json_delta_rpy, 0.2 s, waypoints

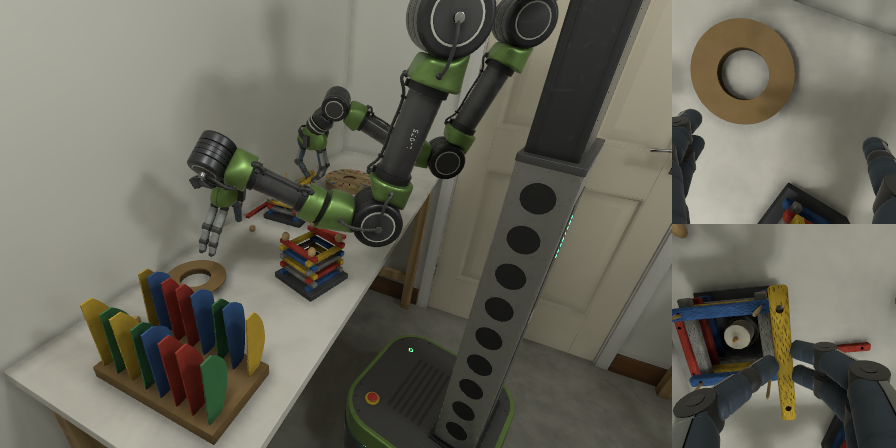R 501 65 930, 0 0 -100, -97 -24 0, 8, tips 0 -12 144, 12 13 146, -12 12 147. L 464 420 903, 17 6 -98, 40 -91 2, 126, tips 0 75 145, 12 -74 146, -12 -74 147. Base. Camera -204 877 1381, 52 -70 -50, -78 -62 5

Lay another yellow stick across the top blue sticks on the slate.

{"right": {"position": {"x": 2.6, "y": -2.9, "z": -0.6}, "rotation": {"roll": -0.1, "pitch": -0.1, "yaw": 0.0}, "grip": 0.00, "thumb": {"thumb_x": 0.0, "thumb_y": 19.5, "thumb_z": -9.4}, "index": {"index_x": 0.0, "index_y": -16.0, "index_z": -7.0}, "middle": {"middle_x": 0.0, "middle_y": -16.5, "middle_z": -7.4}}, "left": {"position": {"x": -0.2, "y": 0.0, "z": 0.1}, "thumb": {"thumb_x": 0.0, "thumb_y": -0.1, "thumb_z": 0.0}, "index": {"index_x": 0.0, "index_y": -0.4, "index_z": -0.1}, "middle": {"middle_x": 0.0, "middle_y": -0.4, "middle_z": -0.1}}}
